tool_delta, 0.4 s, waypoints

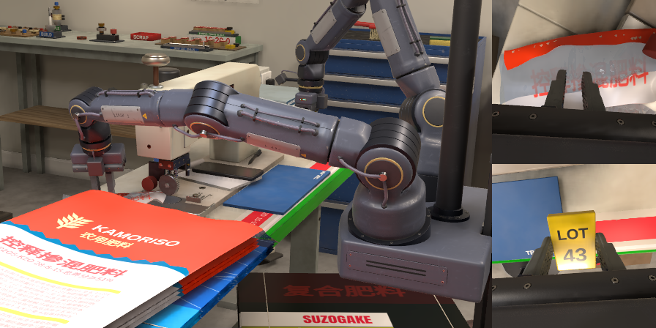R 178 491 2014, 0 100 0, 40 0 92, 54. L -307 551 1657, 6 96 29, 100 -5 -4, 20. Base. Camera 586, 1 28 96, 100 -2 0

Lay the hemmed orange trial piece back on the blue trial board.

R500500500500500500491 L496493497512489445503 B500500500
